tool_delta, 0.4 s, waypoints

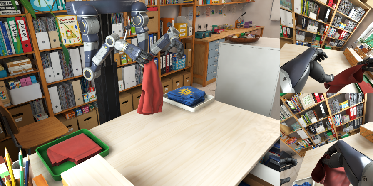R 44 282 1211, 81 53 26, 30 0 -95, 0, tips 14 40 125, 20 53 126, 6 53 128, -13 47 122, -28 49 110. L 184 295 1323, -57 54 -62, -74 0 67, 65, tips 15 -7 124, 21 -87 126, 4 -86 125, -12 -87 122, -27 -89 109. Base. Camera 717, -2 38 92, 100 5 0

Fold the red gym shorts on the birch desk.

R501507501490500507500t505534483i500480491m499485492r500500500l500500500 L507511512508506494501t500500501i500500500m500500500r500500500l500500500 B500500500
